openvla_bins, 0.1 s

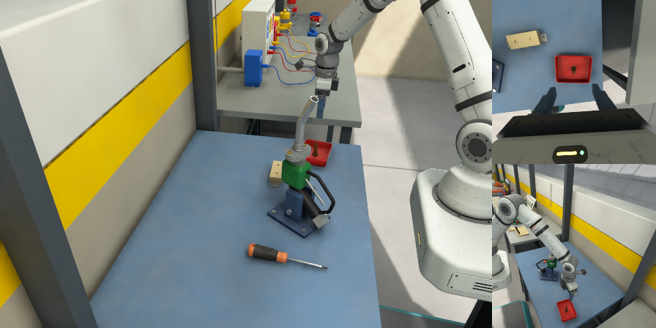R 253 -184 1296, 0 83 55, 25 -54 81, 70. Base. Camera 744, 0 -84 -55

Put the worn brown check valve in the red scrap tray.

128 126 127 128 128 128 162 128 128 128
